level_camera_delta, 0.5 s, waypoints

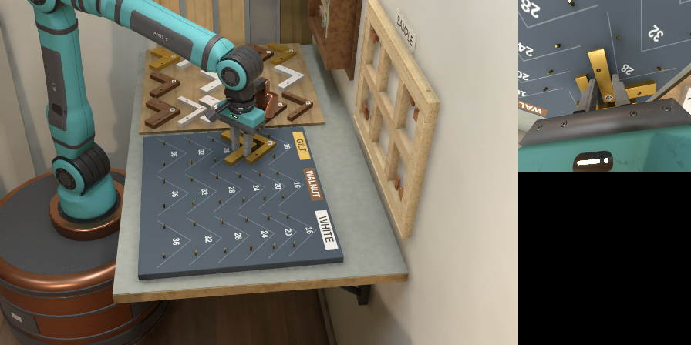R -41 906 1231, 0 100 0, -79 0 62, 27. Camera 946, 0 62 78, 100 0 0

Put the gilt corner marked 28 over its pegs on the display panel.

R513461561503501496511
